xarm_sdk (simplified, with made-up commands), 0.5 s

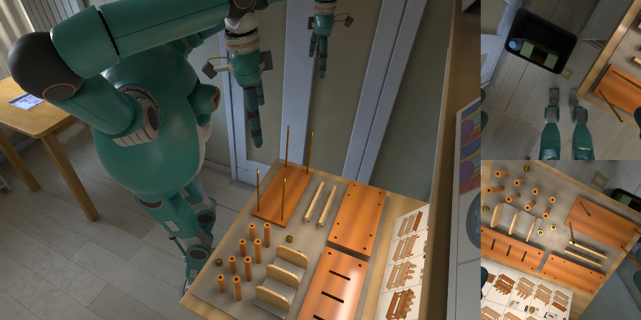R 316 -329 395, 14 -1 -99, -3 100 -2, 126, tips 0 -75 146, 12 74 147, -12 74 147. L 504 57 338, 0 0 -100, 0 -100 0, 126, tips 0 75 145, 12 -74 147, -12 -74 147. Base. Camera 323 -867 753, -6 75 -66, 100 4 -5
right.set_servo_cartesian([316.1, -328.8, 394.8, -179.1, 7.8, -177.9])
right.set_gripper_position(850)
right.move_thumb(0.0, -74.9, 145.6)
right.move_index(11.5, 73.7, 146.7)
right.move_middle(-11.5, 73.7, 146.7)
left.set_servo_cartesian([503.6, 57.0, 338.0, -180.0, 0.0, -0.1])
left.set_gripper_position(850)
left.move_thumb(0.0, 75.1, 145.4)
left.move_index(11.5, -74.0, 146.6)
left.move_middle(-11.5, -74.0, 146.6)
base.move(0.0, 0.0, 0.0)

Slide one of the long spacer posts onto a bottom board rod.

right.set_servo_cartesian([310.8, -397.7, 358.2, -179.8, 9.3, -170.6])
right.move_index(11.5, 73.6, 146.8)
right.move_middle(-11.5, 73.6, 146.8)
left.set_servo_cartesian([503.7, 56.9, 338.2, -179.9, -0.1, -0.1])
base.move(-0.1, 0.1, 0.0)
